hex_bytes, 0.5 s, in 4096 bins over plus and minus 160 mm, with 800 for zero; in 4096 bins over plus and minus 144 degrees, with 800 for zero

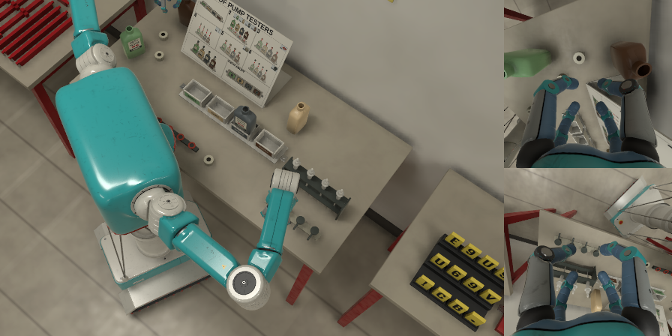R 146 1517 567, 1 100 1, -44 0 90, 50, tips 0 -32 123, 32 0 123, 0 32 123, -32 0 123. L -249 1602 1423, 0 100 -1, 16 1 99, 41, tips 0 27 123, 27 0 123, 0 -27 123, -27 0 123. Base. Camera 1796, 4 91 42, 100 -4 0

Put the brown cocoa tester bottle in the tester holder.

7FC8008018008008009AB80080080080080080080080080080080080062EB1B8FE8017FE7E2AB7800800800800800800800800800800800800800800800
